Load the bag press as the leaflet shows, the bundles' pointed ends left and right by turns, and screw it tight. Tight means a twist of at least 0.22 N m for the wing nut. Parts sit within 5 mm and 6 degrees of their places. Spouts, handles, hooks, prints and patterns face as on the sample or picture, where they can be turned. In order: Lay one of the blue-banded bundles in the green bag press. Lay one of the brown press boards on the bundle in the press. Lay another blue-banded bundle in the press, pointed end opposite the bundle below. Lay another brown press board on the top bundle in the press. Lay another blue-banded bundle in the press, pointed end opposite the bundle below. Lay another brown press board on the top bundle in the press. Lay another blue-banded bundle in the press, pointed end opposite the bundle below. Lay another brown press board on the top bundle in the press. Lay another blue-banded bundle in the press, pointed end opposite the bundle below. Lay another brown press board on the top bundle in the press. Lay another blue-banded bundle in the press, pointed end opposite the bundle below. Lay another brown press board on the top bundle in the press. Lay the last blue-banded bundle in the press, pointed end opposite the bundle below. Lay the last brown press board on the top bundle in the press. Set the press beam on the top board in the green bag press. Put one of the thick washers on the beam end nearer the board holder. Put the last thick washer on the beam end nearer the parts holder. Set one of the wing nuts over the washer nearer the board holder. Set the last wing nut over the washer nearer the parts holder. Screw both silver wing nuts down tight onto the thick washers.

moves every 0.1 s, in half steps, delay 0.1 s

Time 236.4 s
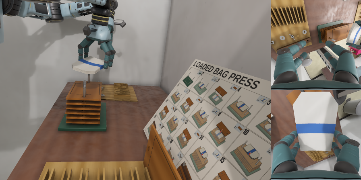C516 R463530439492599509403490524088t519448631i519552631m481552631r481447631e447479360 L463517497499593462498462407049t519533631i519467631m481467631r481533631e390485525

R465556509492450488500
R471562507492452488500
R480560504493456490500e493514523
R488554502493464492500
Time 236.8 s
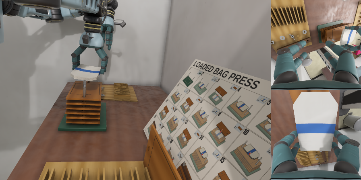C516 R458539440497600502400497496088t519448631i519552631m481552631r481447631e446482364 L463517497499593463498463407049t519533631i519467631m481467631r481533631e390485525

R494540500496478495500
R495526497
hold
hold
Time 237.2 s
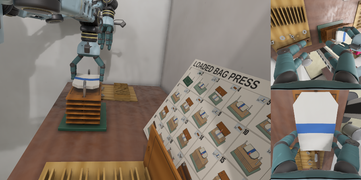C516 R457546441500600500401500484088t519448631i519552631m481552631r481447631e445484365 L463517497499593463498463407049t519533631i519467631m481467631r481533631e390485525

hold
hold
R499504496
R498510494
R498522492
